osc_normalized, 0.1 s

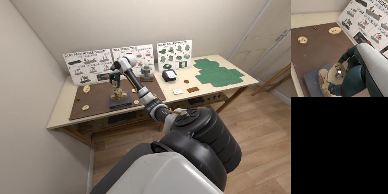R 575 -270 210, -5 32 -95, 99 15 0, 35, tips 15 13 124, 15 81 126, 6 44 68, -10 42 60, -21 41 55. Base. Head -45 50. Camera 47 -58 694, 45 -45 -77, -71 -71 0

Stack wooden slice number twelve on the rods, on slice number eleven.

[-0.001, -0.001, -0.039, 0.056, 0.009, 0.001, 0.60, 0.000, 0.000, 0.000, 0.000, 0.000, 0.000, 0.000, 0.000, -0.006, 0.000, 0.003, -0.007, 0.000, 0.000, 0.000, 0.000, 0.000, 0.000, 0.000, 0.000]
